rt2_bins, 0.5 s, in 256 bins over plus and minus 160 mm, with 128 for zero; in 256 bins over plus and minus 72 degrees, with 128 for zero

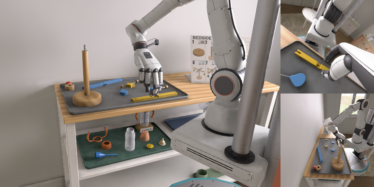R 440 27 49, 0 0 -100, -94 33 0, 34, tips 21 39 177, 34 94 178, 9 94 178, -14 57 94, -31 55 85. Camera -208 819 431, 62 -69 -36, -73 -68 4

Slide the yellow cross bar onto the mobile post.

0 129 128 110 128 128 128 191 128 128 128 128 128 128 128 128 128 128 128 128 128 128 128
